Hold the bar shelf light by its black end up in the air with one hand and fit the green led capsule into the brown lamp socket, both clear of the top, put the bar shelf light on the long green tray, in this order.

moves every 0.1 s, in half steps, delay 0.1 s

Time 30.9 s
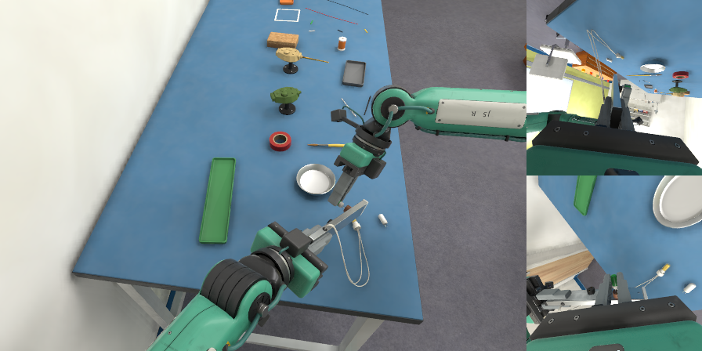C553 R532651345459581459557558558011e644596340 L523639322563546563429500571012e437607209

R503496495
R505498496
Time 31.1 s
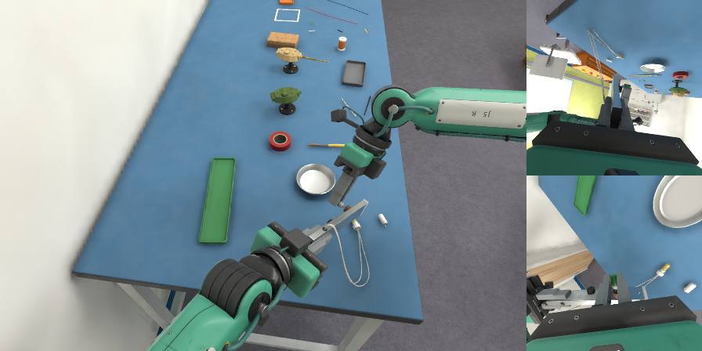C553 R532651345459581459557558558011e644596340 L523639321563546563429500571012e437607209

R505500496 L498498501501496502500
R506498495 L497498503501494502500
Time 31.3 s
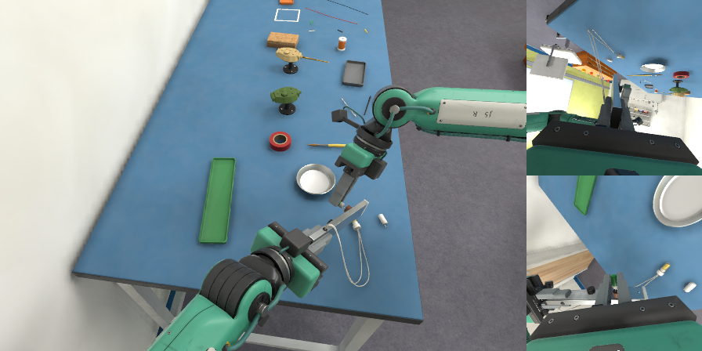C553 R532651345459581459557558558011e644596340 L523639321563546563429500571012e437607209

R506498492 L494496502
R507498489 L493498504504494502500
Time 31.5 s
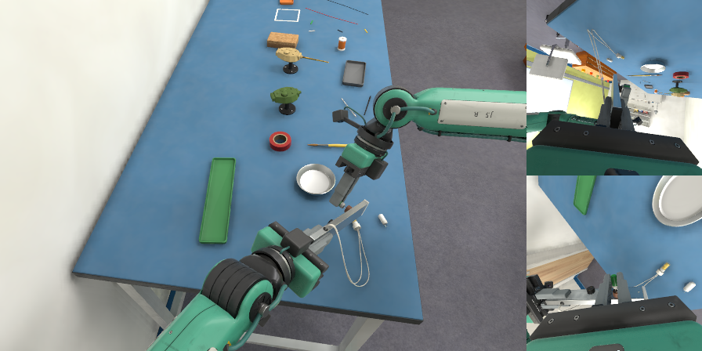C553 R533651344458581459557558558011e645596339 L523639321563546563429500571012e437607209

hold
R504498492499498498500
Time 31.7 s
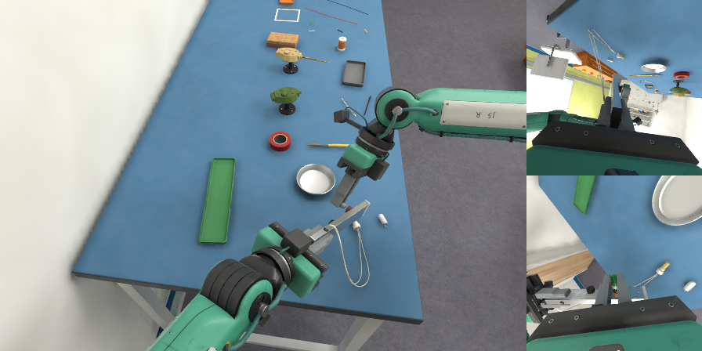C553 R533651344458581460557558558011e645596339 L523639321563545563430500571012e437607209

hold
hold
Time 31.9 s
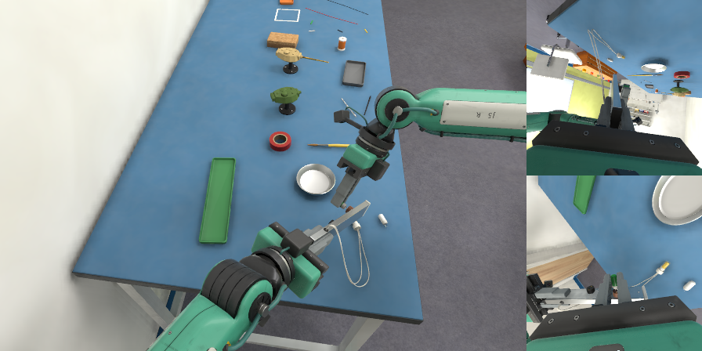C553 R533651344459582459557558558011e645596339 L523639321563545563430500571012e437607209

R507498489 L490498506503490503500
R510498487 L488496507503488503500
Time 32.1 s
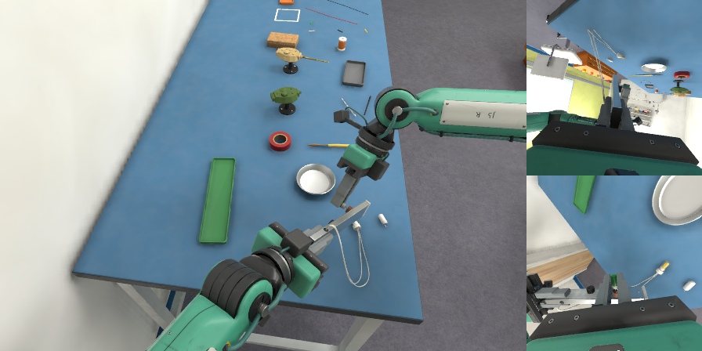C553 R533651344459582459557558558011e646596339 L523639321563545563430500571012e437607209

R511498485 L486498512505486503500
R511500485 L485498513
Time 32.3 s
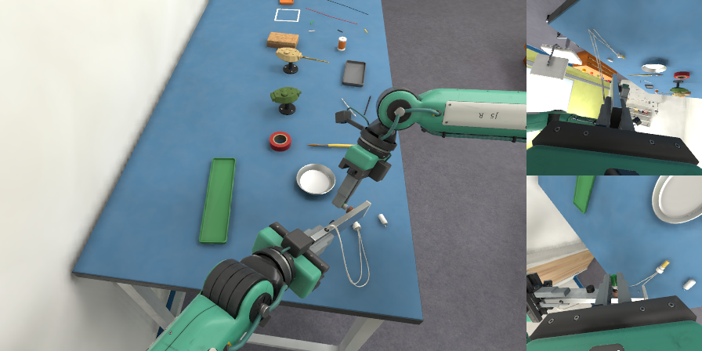C553 R534651343458582460557558558011e646596339 L524639321563545563429501571013e437606209

R508500485 L482498513505486506500
R505500488
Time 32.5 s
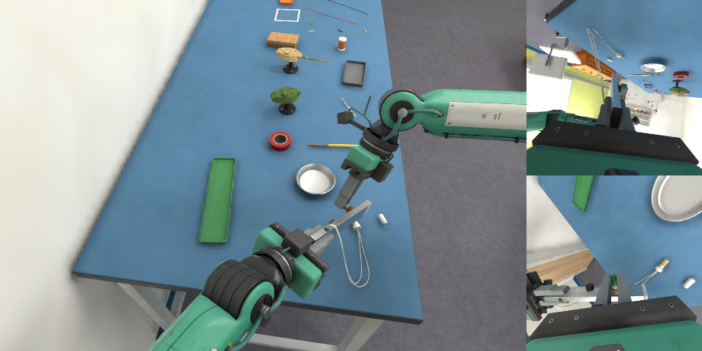C553 R534651343458582460557558558011e647596339 L524639321562546563429500570013e437606209

R501500492 L485498510504488502500
R497498497 L486498509504490502500
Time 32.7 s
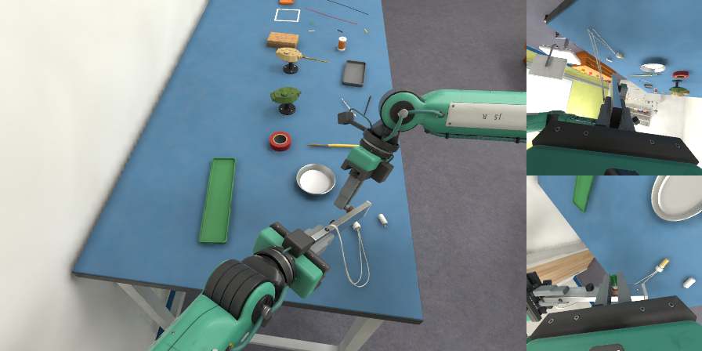C553 R534651343458582460557558558011e647596339 L524639321562545564429500570013e437606209

R494498500 L490498506504494502500
R491500502 L491498502501496502500
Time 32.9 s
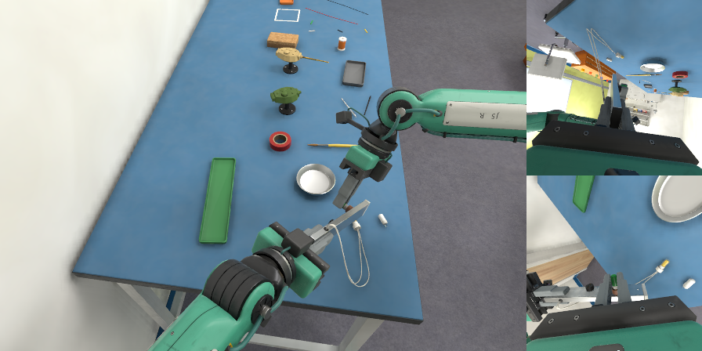C553 R534651344459582459557558558011e646596339 L523639322562545564429500570012e437606209

R493500504 L496498501501498502500
R495498504 L500498497
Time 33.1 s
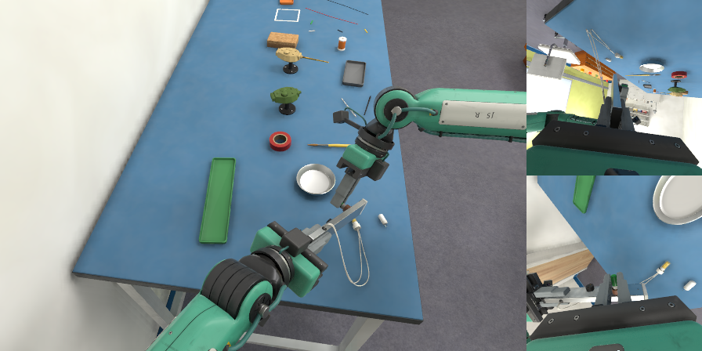C553 R532651344459581459557558558011e644596340 L522639322562546564428499570012e437606209

L503498495502500499500
hold
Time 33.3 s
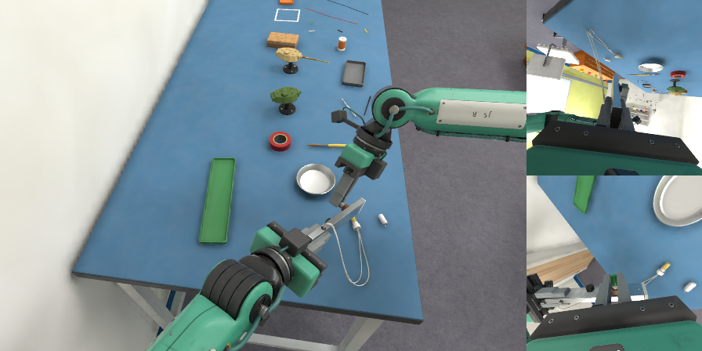C553 R532651344459581458557558558011e644596340 L522639322561545565428499569012e437606209

R502498499 L503496497
R503498497 L503496497500500500500
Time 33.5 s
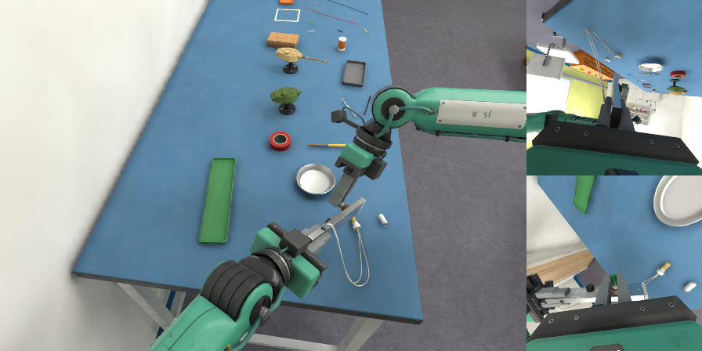C553 R532651344459581458557558558011e644596340 L522639322562545565428499569012e437606209

hold
R503498497 L500498497
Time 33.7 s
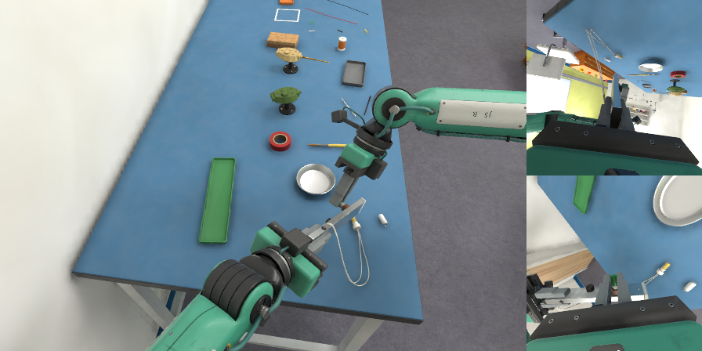C553 R532651344459581459557558558011e644596340 L523639322561545565428499569012e437606209

hold
hold
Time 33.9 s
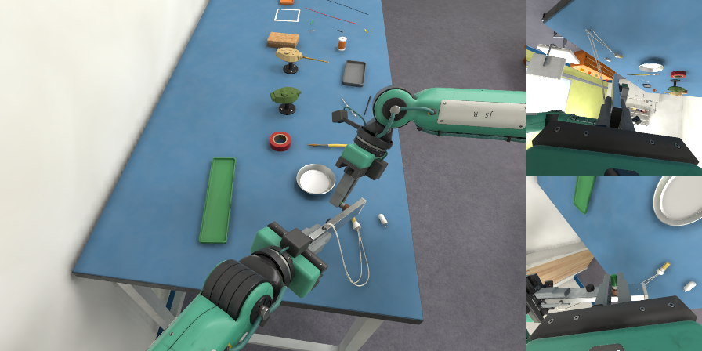C553 R532651344459581459557558558011e644596340 L523639322562545564428499569012e437606209

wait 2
R502498499500500500523
hold
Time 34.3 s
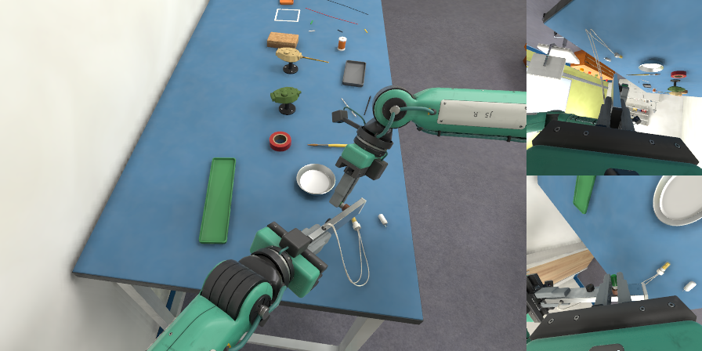C553 R532651344459581459557558558011e644596340 L522639322562545564428499570012e437606209

hold
hold
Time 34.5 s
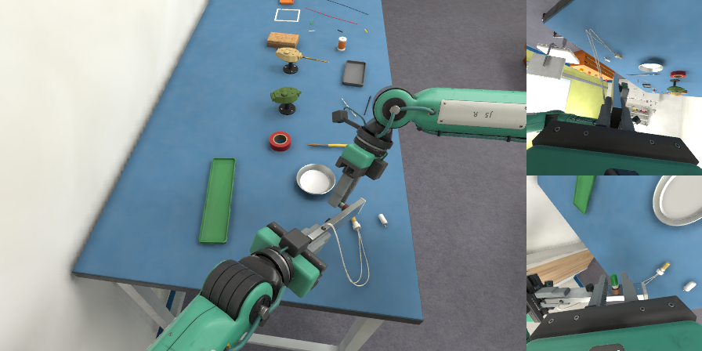C553 R532651344459581459557558558034e644596340 L522639322561545565428499569012e437606209

hold
hold
R503488500503502500500 L503498497505504506500
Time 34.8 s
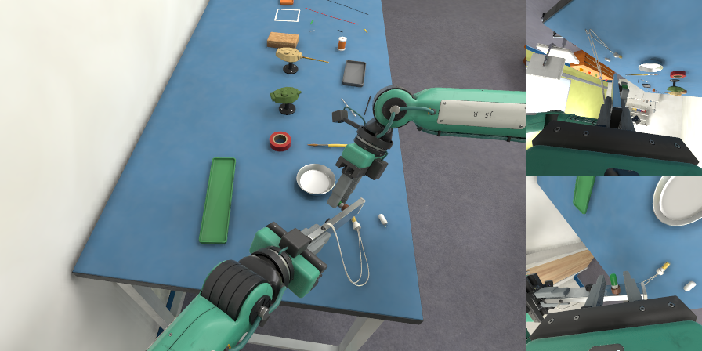C553 R532651344459581459557558558034e644596340 L522639322561545565428499569012e437606209

R508472506504504502500 L503498497516512516500
R508458509509512505500 L503496497528520527500
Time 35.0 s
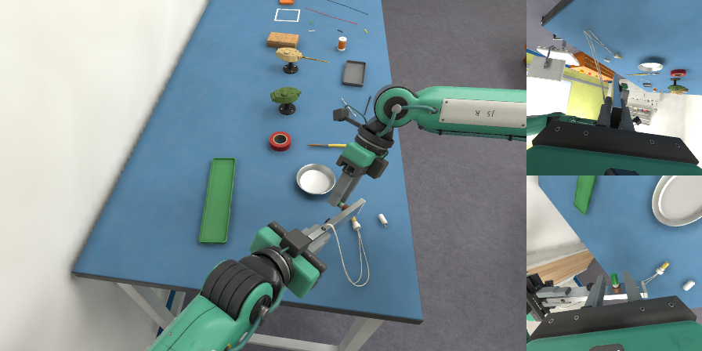C553 R533649345459582460558558558034e645596339 L522639322561546564430494571012e437606209

R498448504521526509500 L502496499537526537500e500508500
R492448496529536512500 L500496497542528541500
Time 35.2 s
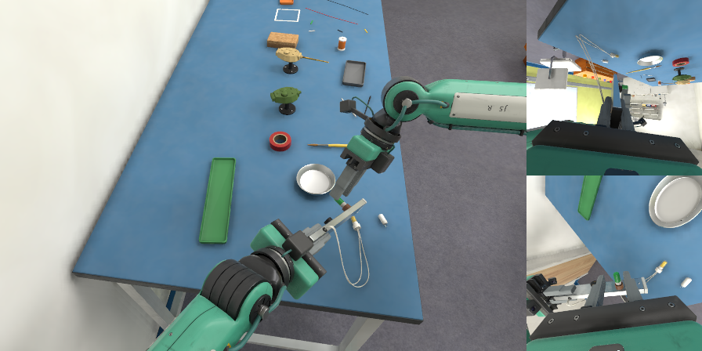C553 R533643346452583471561555556034e650591339 L522639322561546564441472576012e437607209

R489456483533540514500 L502496496541530539500
R488468476533540511500e519442492 L502498496537528537500
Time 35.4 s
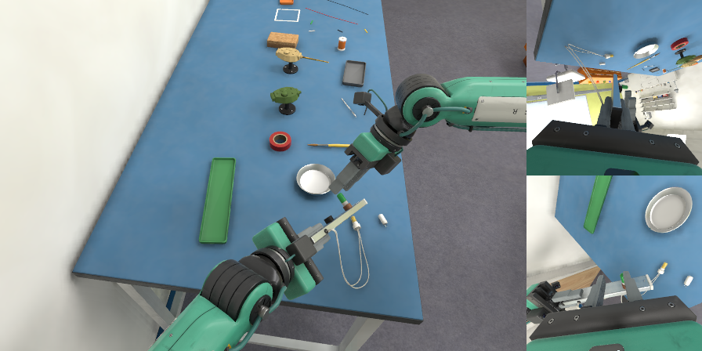C553 R532639346446583484565553554034e653589339 L522639322562545565452457576012e437607209

R494478474529536510500 L502498499533524533500e501500504
R495484473526532509500 L502498499530520530500
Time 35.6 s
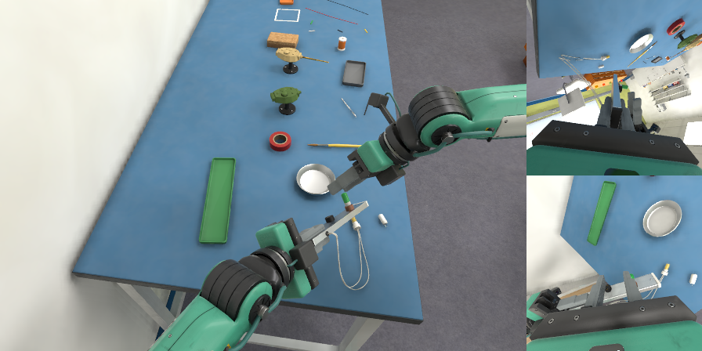C553 R531636343442581503571549550034e656582338 L522639322562545564467441574012e437609208

R499488474524530506500 L502498499529520528500
R501492473524528503500 L500498497531522531500
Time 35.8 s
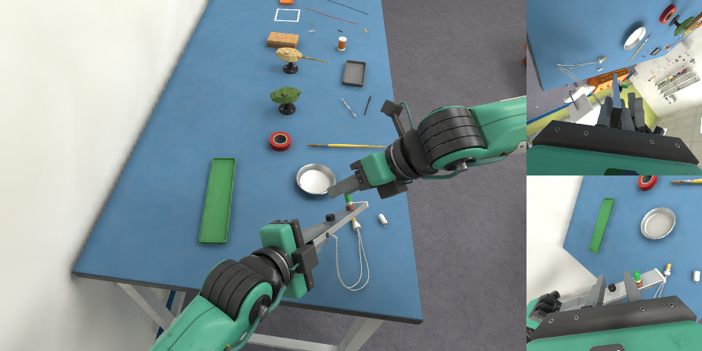C553 R531635339441578521576546545034e655576337 L523639322562545564484428567012e437608209

R497498471524528503500 L500496497538528539500
R495506475517522504500 L500496497542530543500
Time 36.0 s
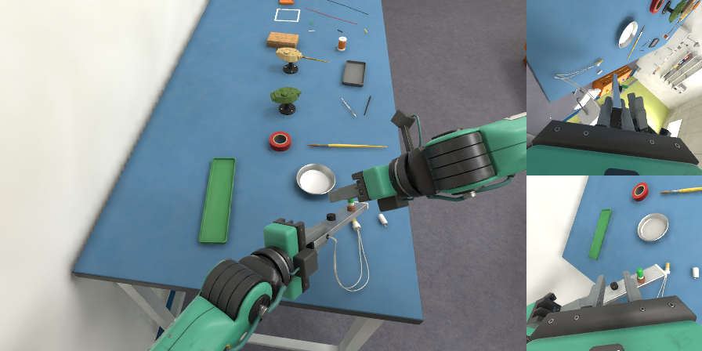C553 R531635337442575531579544543034e654576337 L522639322562545564496420560012e437609209

R493516482508510504500 L502498499541528539500
R494520487503504500500 L503498497530522530500
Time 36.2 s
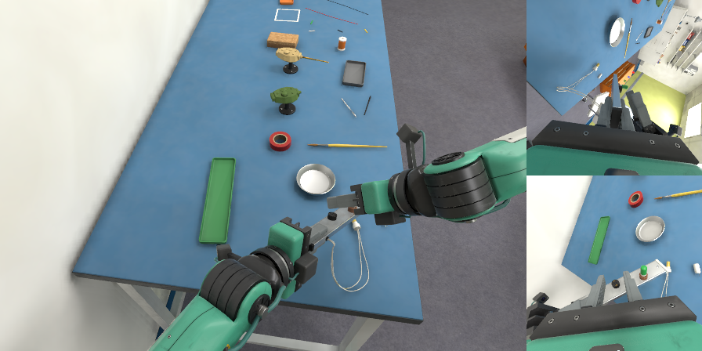C553 R530636334443572539581543539034e649578338 L522638322562545564521412542012e437611208

R494522490 L503498497518514519500
R495516494 L502498499511506509500
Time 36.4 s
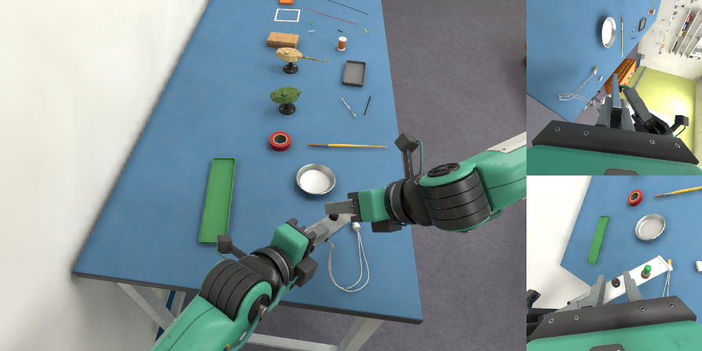C553 R529639333443572539582543539034e647579338 L522639322562546564530411534012e437611208

R498510494e494502502 L502498499
hold
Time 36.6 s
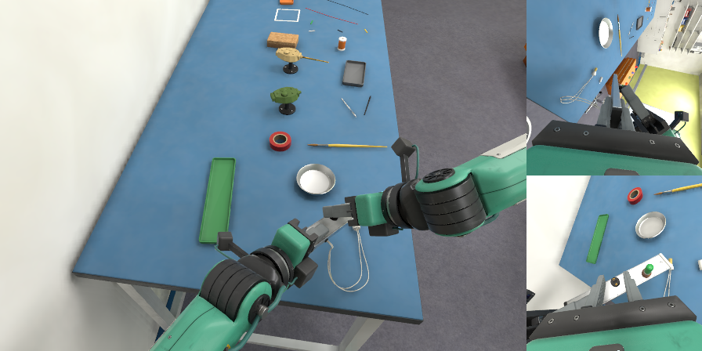C553 R528640333443573539582543538034e647579338 L522639322562545564532411532012e437611208

R500500497
hold
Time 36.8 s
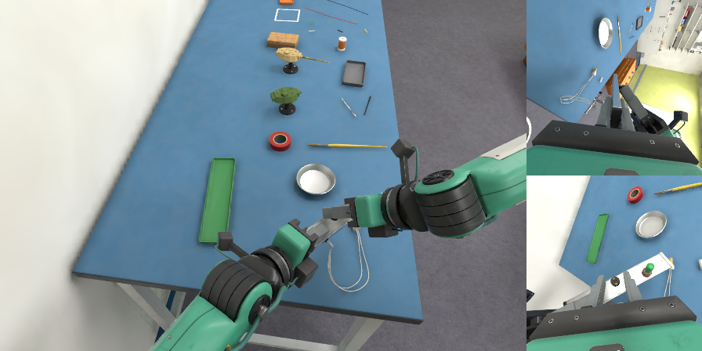C553 R528641332443572539582543539034e646579338 L522639322562545564531411533012e437611208

hold
hold
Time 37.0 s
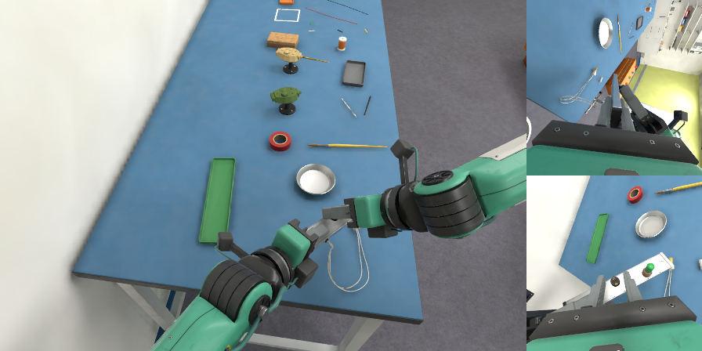C553 R528641333443573539582543539034e646579338 L522639322562545564531411533012e437611208

hold
hold
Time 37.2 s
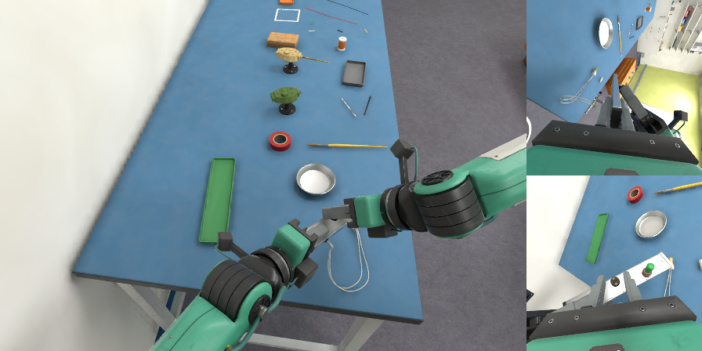C553 R528641333443573539582543539034e646579338 L522639322562545564531411533012e437611208

hold
hold
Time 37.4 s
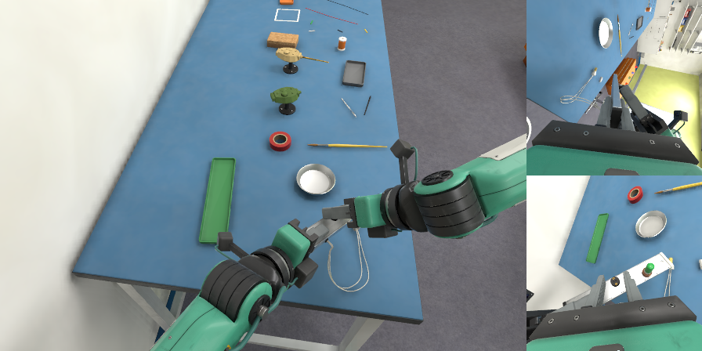C553 R528641332443573539582543539034e646579338 L522639322562545564531411533012e437611208

hold
hold
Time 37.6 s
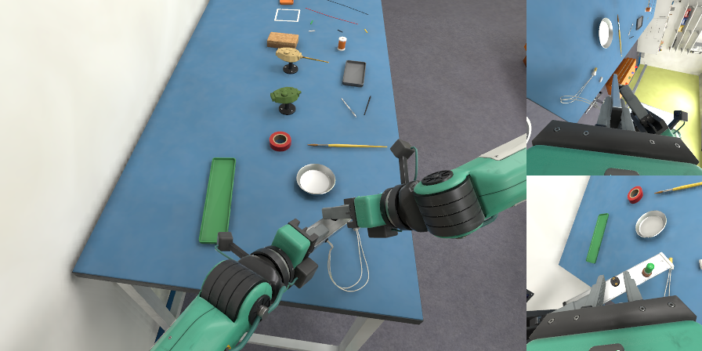C553 R528641333443573539582543539034e646579338 L522639322562545564531411533012e437611208

hold
R502498499500500500466
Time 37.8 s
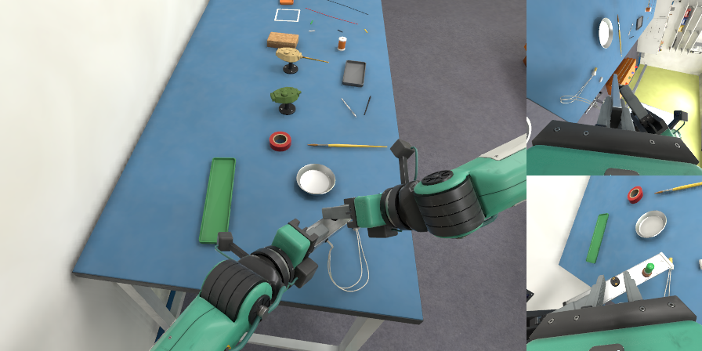C553 R528641333443573539582543539034e646579338 L522639322562545564531411533012e437611208

hold
hold
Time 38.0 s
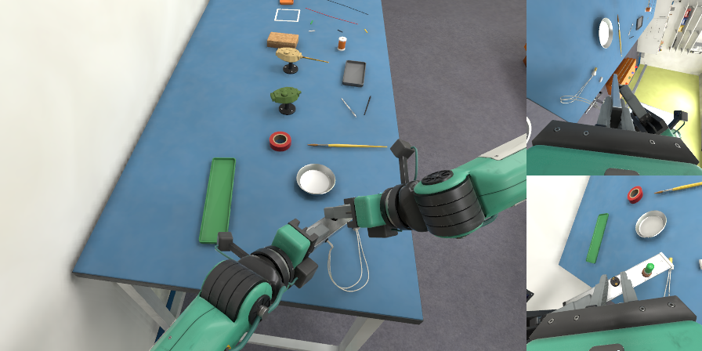C553 R528641333444573539582543539016e646579338 L522639322562545564531411533012e437611208

hold
hold
hold
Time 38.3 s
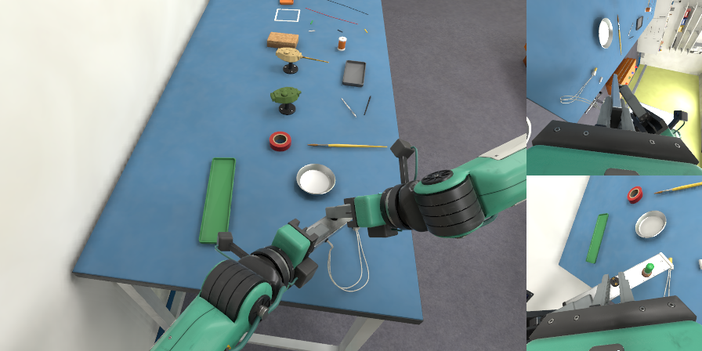C553 R528641333444573539582543539016e646579338 L522639322562545564531411533012e437611208

L503498497500502500533
hold
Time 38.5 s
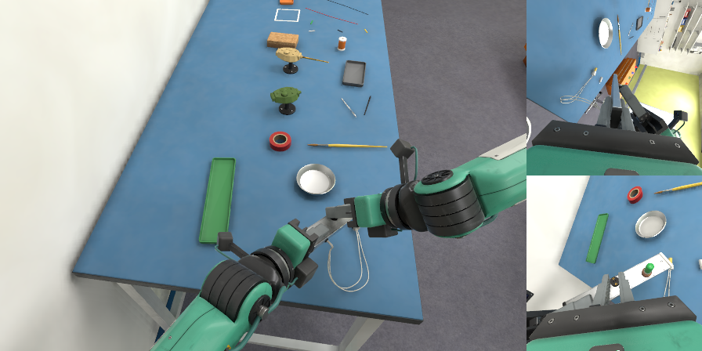C553 R528641333444573539582543538016e646579338 L522638322562545564532411532027e437611208

hold
L500498497
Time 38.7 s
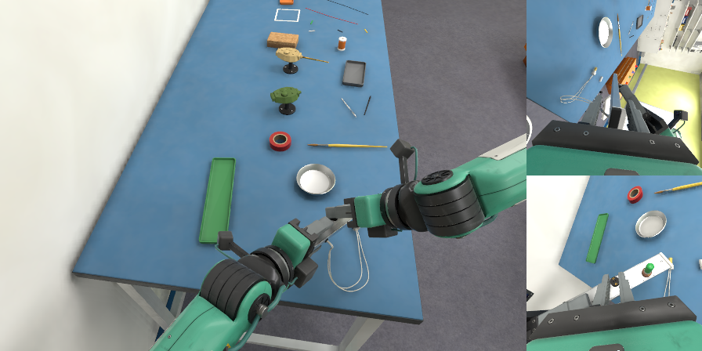C553 R528641333443573539582543539016e646579338 L522639322562545564532411532045e437611208

hold
hold
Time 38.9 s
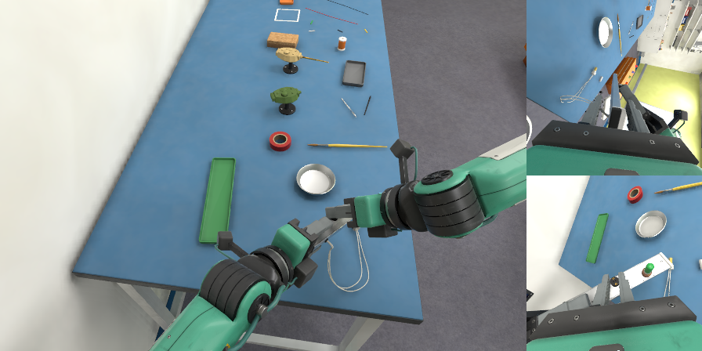C553 R528641333443573539582543539016e646579338 L522638322562545564532411532045e437611208

L494492490
L477480472
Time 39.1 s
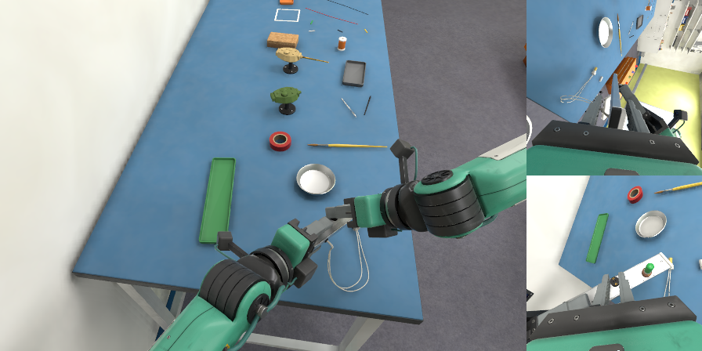C553 R528641333443573539582543539016e646579338 L522638321562545564532411532045e437611208

R491500502504496499500 L462468458
R472504513507488496500 L455464449e481482440
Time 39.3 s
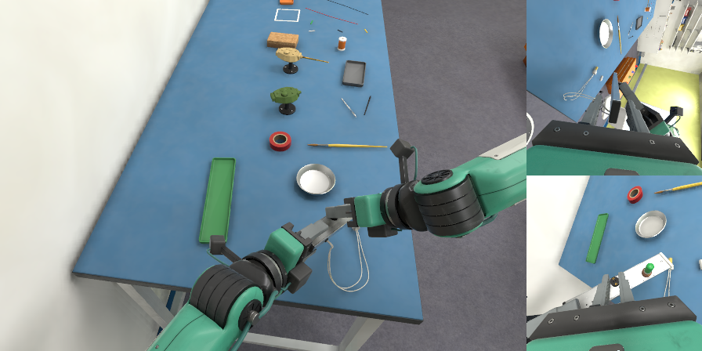C553 R527641333443572539581542540016e646579339 L517635316562545564532411532045e435610201

R451512526509480492500 L451464447
R433518538514472488500e440492501 L452462449
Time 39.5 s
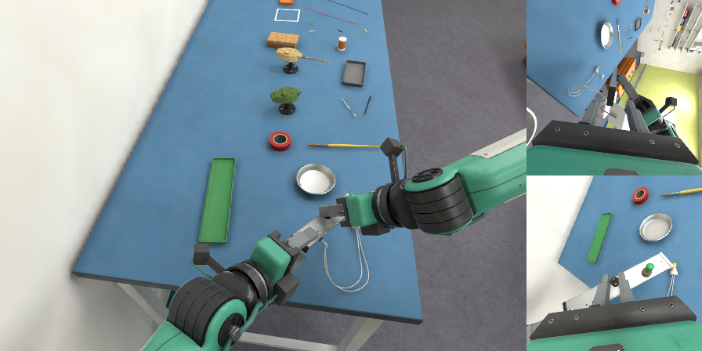C553 R524642335443572538580539545016e644579339 L513632312562545564532411532045e434608198

R422522544517468489500e428490498 L461468457
R419520547517468489500 L476476471500500500500
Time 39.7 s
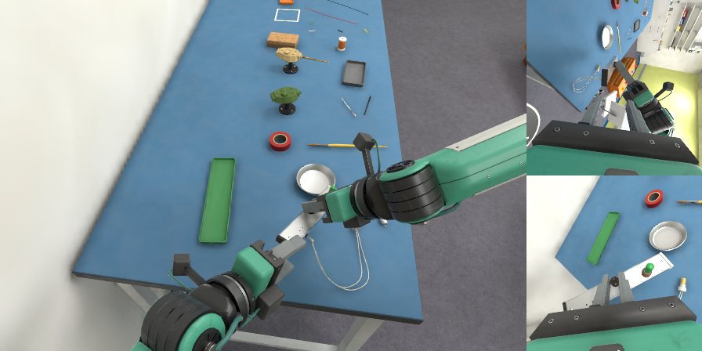C553 R515645340442573536576533556016e638578339 L508628307562545564531411532045e432607190

R421520546518468490500 L490488488
R419520547519466492500e421502490 L499494496
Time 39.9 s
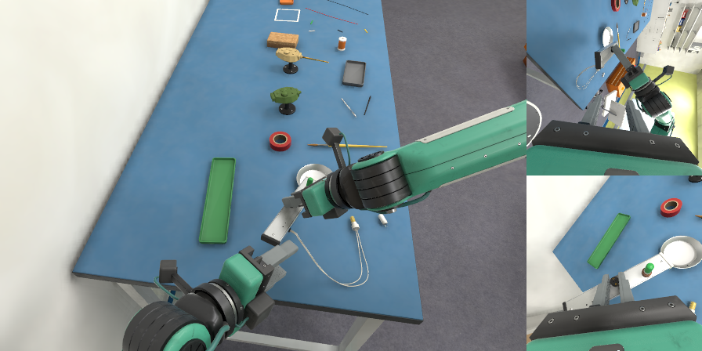C553 R504648346440573533567524570016e625578338 L505626304562545564531411532045e431606185

R419522550520466493500
R419518547522466495500
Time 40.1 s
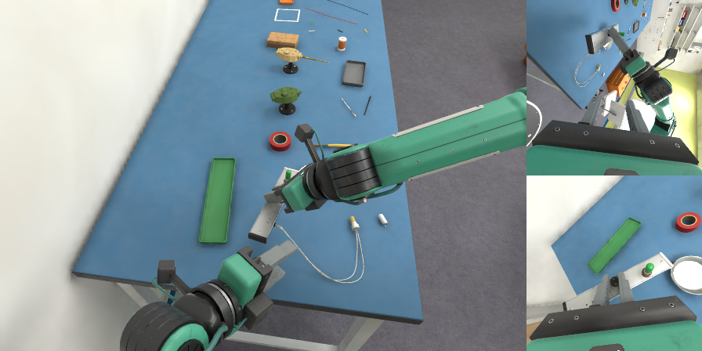C553 R494651351438573530558516580016e617578336 L505626304562545564531411533045e431605184

R419520547523468496500
R421522546521470498500
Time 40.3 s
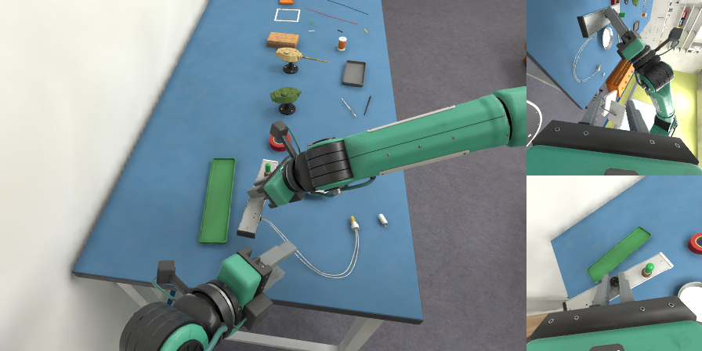C553 R487653355437572528550510586016e613580336 L505626304562545564531411533045e431606184

R425532545517474499500
R431542542510484499500
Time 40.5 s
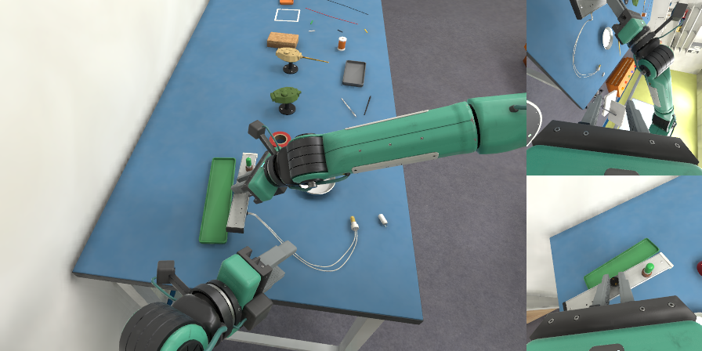C553 R476657362434570526538502592016e600587332 L505626304562545564531411533045e431606184

R438550539506492500500
R445552534
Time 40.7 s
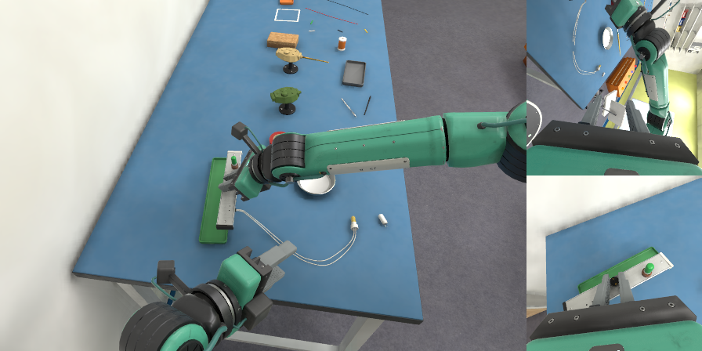C553 R470661365433570525535501593016e596591331 L505626304562545564531411533045e431606184

R462540524
R479524512
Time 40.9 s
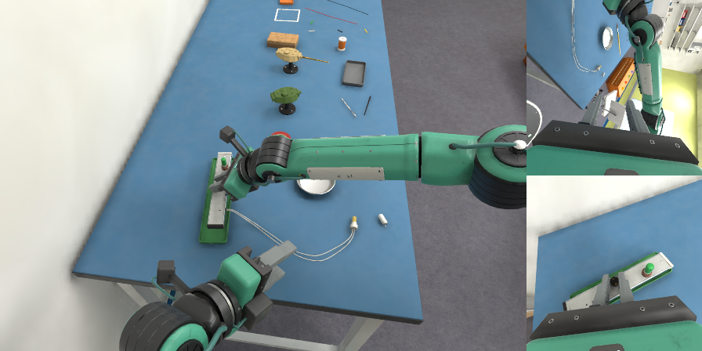C553 R463668369433570525535500594016e585603324 L505626304562545564531411533045e431605185

R494510505
hold
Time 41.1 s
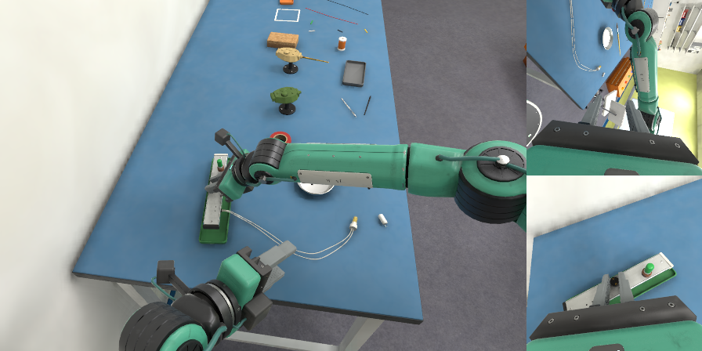C553 R462669370433570525535500594016e584605323 L505626304562545564531411532045e431605185

R502498499
hold
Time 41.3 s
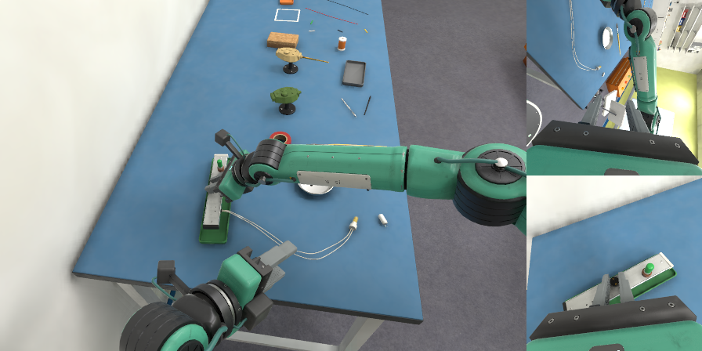C553 R462670370433570525535500594016e583606322 L505626304562545564531411532045e431605185

R503498497
hold
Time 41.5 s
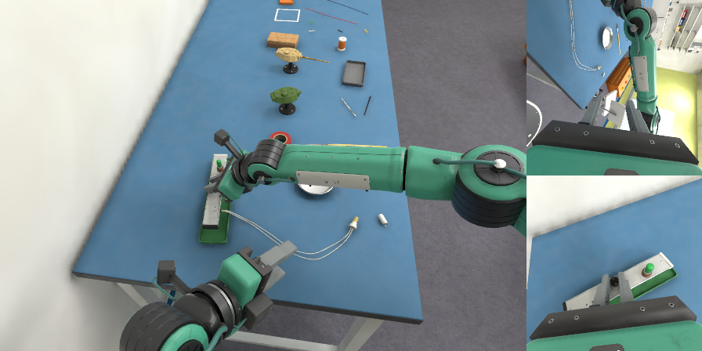C553 R461670370433570525535500594016e583606322 L505626304562545564531411532045e431605185

hold
hold
